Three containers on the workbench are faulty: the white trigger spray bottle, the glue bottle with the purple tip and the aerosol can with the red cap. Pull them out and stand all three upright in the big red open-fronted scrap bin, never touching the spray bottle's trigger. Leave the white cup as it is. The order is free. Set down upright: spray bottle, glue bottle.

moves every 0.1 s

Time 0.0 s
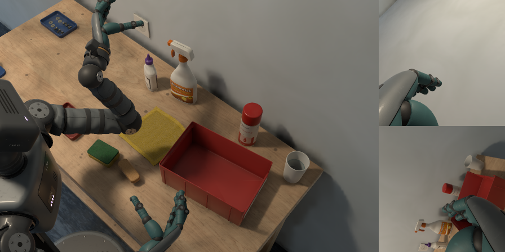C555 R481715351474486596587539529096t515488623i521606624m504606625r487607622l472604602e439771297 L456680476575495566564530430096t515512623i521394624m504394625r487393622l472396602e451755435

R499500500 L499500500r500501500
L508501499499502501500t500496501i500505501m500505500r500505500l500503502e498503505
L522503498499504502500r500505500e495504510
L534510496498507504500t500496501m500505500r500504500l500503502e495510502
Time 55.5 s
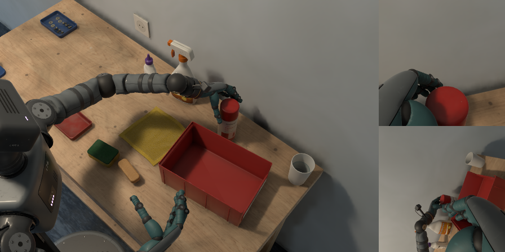C555 R481715351474486596587539529096t515488623i521606624m504606625r487607622l472604602e439771297 L532770457551579467439506421092t515507624i521400626m504400625r488399622l473401605e429753469

L498512499493487493500
L499513498493488493500
L500513498494489492500
L500512499494489493500
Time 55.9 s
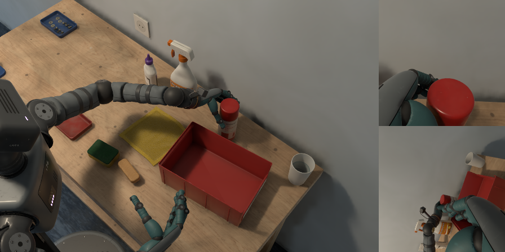C555 R481715351474486596587540529096t515488623i521606624m504606625r487607622l472604602e439771297 L532775457566569470455504411092t515507624i521400626m504400625r488399622l473401605e426760467

L500511498495491494500
L500508499496493496500
L500505499497495497500
L499503500499497498500
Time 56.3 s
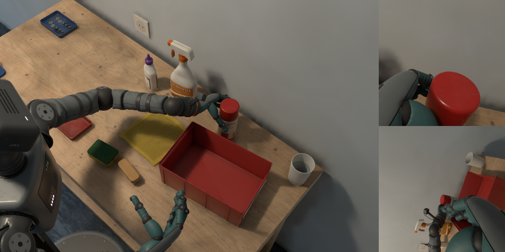C555 R481715351475486596587540529096t515488623i521606624m504606625r487607622l472604602e439771297 L533779456573563474466500406092t515507624i521400626m504400625r488399622l473401605e426764465

hold
hold
Lt500497500i500502499m500504500r500502500l500503501
Lt500495500i500504499m500506500r500504500l500505502
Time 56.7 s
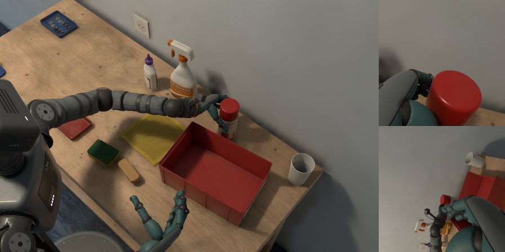C555 R481715351475486596587540529096t515488623i521606624m504606625r487607622l472604602e439771297 L533779457574562474467500406087t515505625i521402625m504402625r488400622l473405607e426765464

Lt500495500i500504500m500506501r500504500l500505502
Lt500496500i500506500m500506500r500504500l499506502
Lt500495500i500506500m500505500r500504500l499505501
Li500505500m500505500r500505500l499503500
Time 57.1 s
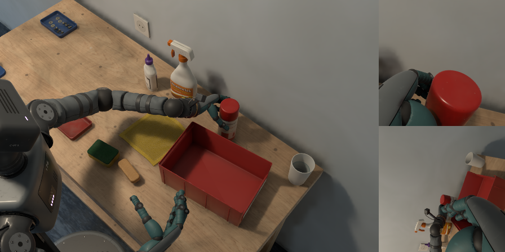C555 R481715351475486596587540529096t515488623i521606624m504606625r487607622l472604602e439771297 L533779457574562474467500406074t515498625i521409625m504410625r488406622l473416611e426765464

Lt500496500i500506500m500505500r500505500l499499499
Lt500501500i500506500m500505500r500505500l499497498
Lt500501500i500505500m500505500r500505500l499497498
Li500505500m500505500r500505500l499497498
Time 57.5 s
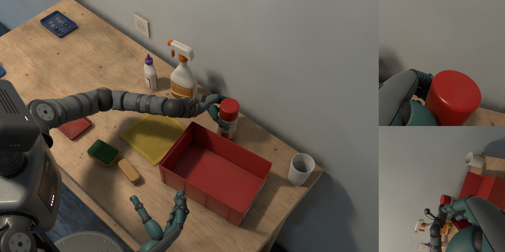C555 R481715351475486596587540529096t515488623i521606624m504606625r487607622l472604602e439771297 L533779457574562474467500406067t515498624i521416625m504416625r488412622l473418611e426765464

Li500505500m500505500r500505500l499492498
Li500505500m500505500r500505500
Li500505500m500505500r500505500
Li500505500m499500500r500505500
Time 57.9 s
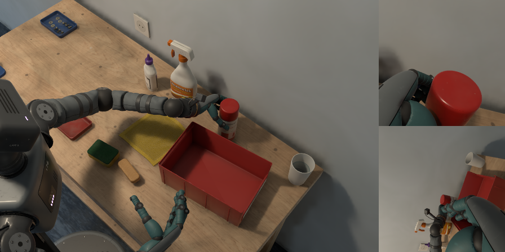C555 R481715351474486596587540529096t515488623i521606624m504606625r487607622l472604602e439771297 L533779457574562474467500406062t515499624i521422625m504421625r488419622l472410609e426765464

Li500505500m500499500r500505500
Lt500499500i499500500m500501500r500506500
Lt501484500i500506499m501505499r500506500
Lt501470498i500513497m500509498r500504499l500501500
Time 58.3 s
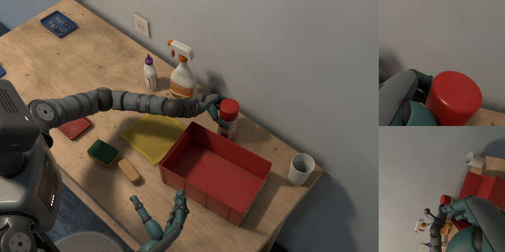C555 R481715351475486596587540529096t515488623i521606624m504606625r487607622l472604602e439771297 L533779457574562474467500406060t515497624i521424625m504422625r488424622l472410609e426765464

Lt502459495i500519496m500510498r500505499
Lt501461495m500510498l500502501
Lt501460494i499520496m501512498l500503501
Li499521495m501513497l500502501
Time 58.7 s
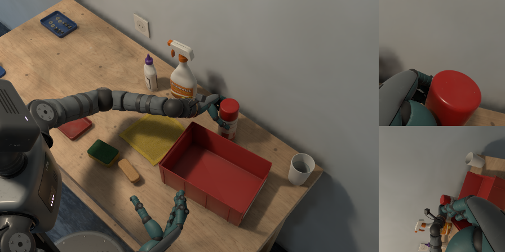C555 R481715351475486596587540529096t515488623i521606624m504606625r487607622l472604602e439771297 L533779456574562474467500406058t516496625i521424625m504422625r487424622l472413610e426765464

hold
Lm500512497l500499500
hold
hold
L499500501
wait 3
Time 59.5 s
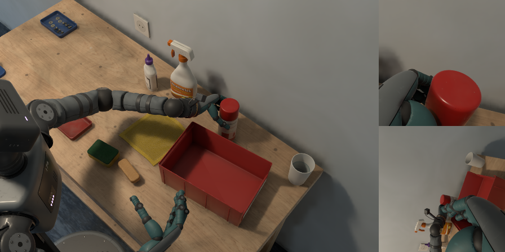C555 R481715351475486596587539529096t515488623i521606624m504606625r487607622l472604602e439771297 L533779457574562474467500406058t516496625i521424625m504422625r487424622l472412610e426765464

L499494500t499461493r501506499l500499500
L499487500
L499475499500501499500
L500468497500503500500e508486503
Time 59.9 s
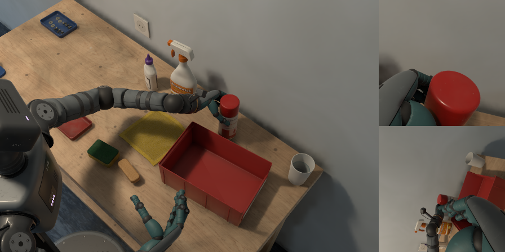C555 R481715351474486596587540529096t515488623i521606624m504606625r487607622l472604602e439771297 L534772457574562474466500406058t514496624i521424625m504422625r488424622l472412610e427763465

L502461493500507500500e510482504
L504457489500511500500e511481502
L506458486500515500500e512482500
L507462484500517499500e513482499
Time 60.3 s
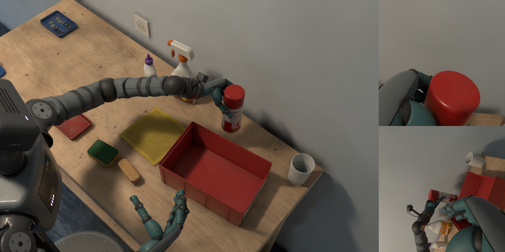C555 R481715351475486596587540529096t515488623i521606624m504606625r487607622l472604602e439771297 L536755451567563460449500414058t514496624i521424625m504422625r488424622l472412610e431755466

L508466482500517499500e513483497
L507469480500518500500
L505474476500518500500
L503479473500517500500
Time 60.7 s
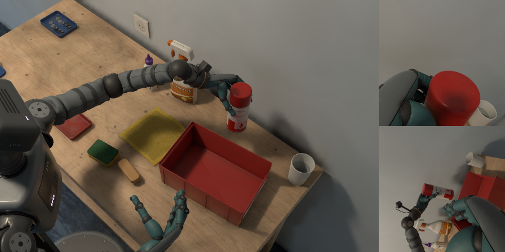C555 R481715351475486596587540529096t515488623i521606624m504606625r487607622l472604602e439771297 L539743441554562443428500431058t514496624i521424625m504422625r488424622l472412610e436748465

L500485468500518500500
L498490464500518500500
L497494461500517500500t502461494r500506499
L496496459500517499500
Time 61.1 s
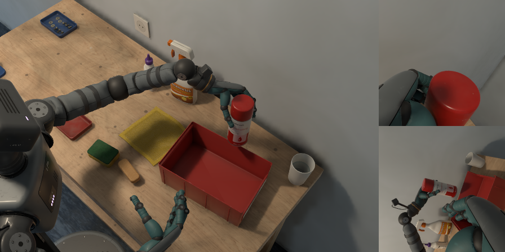C555 R481715351475486596587540529096t515488623i521606624m504606625r487607622l472604602e439771297 L538739424536563431412500453058t514496624i521424625m504422625r487424622l472412610e441745460

L495498458500518500500
L495499458499518500500
L495499457499517500500
L495500457500517500500
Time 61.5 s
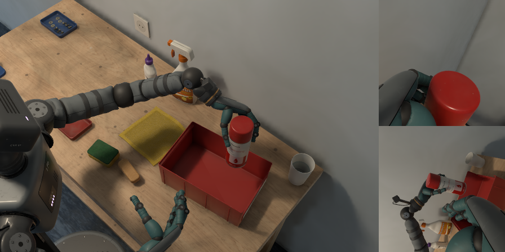C555 R481715351475486596587540529096t515488623i521606624m504606625r487607622l472604602e439771297 L536739405516562423402500479058t514496624i521424625m504422625r487424622l472412610e447745453

L495502457500517500500
L495505459500516500500
L495512468500513500500
L496516480500508500500
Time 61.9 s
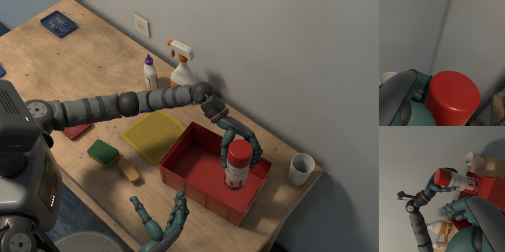C555 R481715351475486596587539529096t515488623i521606624m504606625r487607622l472604602e439771297 L534744389498562422400499501058t514496624i521424625m504422625r487424622l472412610e452744443

L497511491500504500500
L498503499
hold
hold
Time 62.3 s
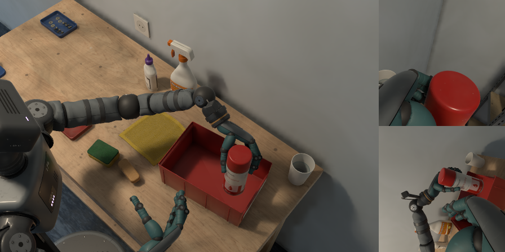C555 R481715351474486596587539529096t515488623i521606624m504606625r487607622l472604602e439771297 L534746387497562422400500504058t514496624i521424625m504422625r487424622l472412610e452746442

L498511501
L498524501e495511502
L498532502500499499500
L498534503
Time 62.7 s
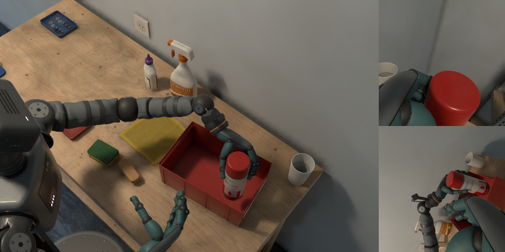C555 R481715351475486596587540529096t515488623i521606624m504606625r487607622l472604602e439771296 L534757388498562422400500503058t514496624i521424625m504422625r487424622l472412610e450751443

L498535502
L498531501
L498527500
L499522500
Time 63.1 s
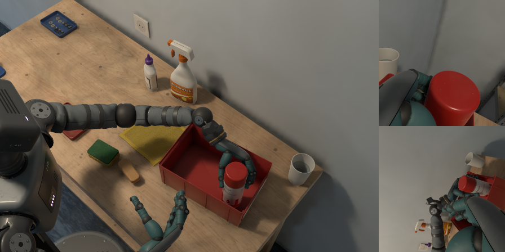C555 R481715351475486596587540529096t515488623i521606624m504606625r487607622l472604602e439771297 L534771388498562422400500503058t514496624i521424625m504422625r487424622l472412610e447758443

L499518500
L498515500
L498510500
L498507500t502470497i500515497m500509498r501505499
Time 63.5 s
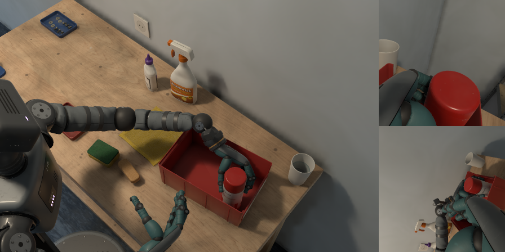C555 R481715351475486596587540529096t515488623i521606624m504606625r487607622l472604602e439771297 L534778388498562422400500503058t514496624i521424625m504422625r487424622l472412610e446761442

Lt500490500i500505499m500503499r500502500
Lt500501500i500499500m500499500r500499500
L498500501t499501500i500499500r500498500
Lt499501500i500498500m500498500r500498500l500498499
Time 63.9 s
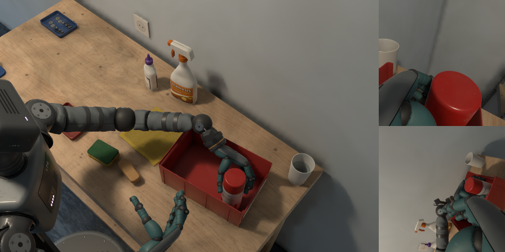C555 R481715351475486596587539529096t515488623i521606624m504606625r487607622l472604602e439771297 L534778388498562422400501503062t515499624i521423625m503421625r487422622l472412610e446761441

Lt500501500i500498500m500497500r500497500l500497499
Lt500504500i500493500m500493500r500493500l500493498
Lt500508500i500485500m500487500r500484500l499489496
Lt500505500
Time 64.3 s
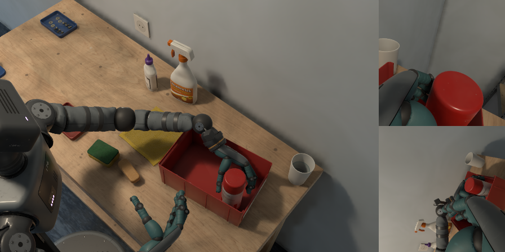C555 R481715351475486596587540529096t515488623i521606624m504606625r487607622l472604602e439771297 L534778388498562422400500503080t515506624i521411625m503410625r487410622l472404607e446761441

Lt501500500i500492500l500497498
Lt500496500m501498500l500501500
Lt500495500l500502501
hold
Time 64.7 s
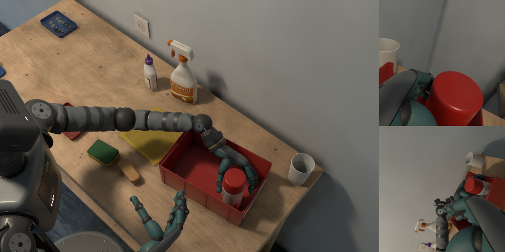C555 R481715351474486596587539529096t515488623i521606624m504606625r487607622l472604602e439771297 L534778388498562422400500503080t515501624i521406625m504406625r487406622l472404606e446761441

hold
hold
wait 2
Le502504491
Le502507486
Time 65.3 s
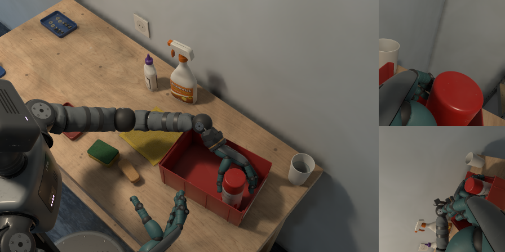C555 R481715351475486596587539529096t515488623i521606624m504606625r487607622l472604602e439771297 L534778388498562422400500503079t515501624i521406625m504406625r487405622l472405607e446762440

hold
Le502501493
hold
hold
